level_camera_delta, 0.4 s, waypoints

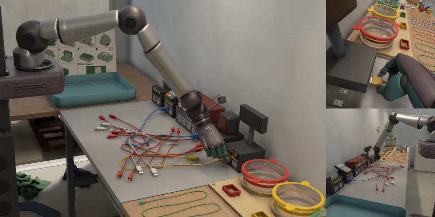R 241 765 1521, 36 92 15, 29 5 -96, 6, tips 8 33 123, 15 63 126, 7 45 63, -10 43 56, -22 42 51. Base. Camera 799, 1 36 93, 100 -4 0

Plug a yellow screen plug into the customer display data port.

R502500501501500498511t505491501i500507499m500500505r500499504l500499504 B500500500
